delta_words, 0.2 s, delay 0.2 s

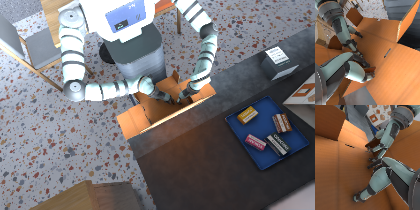R -60 890 385, 1 100 -1, 94 -2 -33, 55, tips 10 -8 103, 15 83 105, 5 37 62. L 57 876 393, 26 96 6, 92 -27 29, 19, tips 15 -31 104, 18 -42 99, 3 -84 105. Base. Camera 1682, -11 92 38, 99 12 0

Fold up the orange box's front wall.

R left 7 up 21 away 7 tipright 1 close 26t503515493i498487488m501500500 L right 1 down 8 away 2 tipnear 2 cw 1 tipright 2 close 15t501486495i499510494m501497500 B500500500
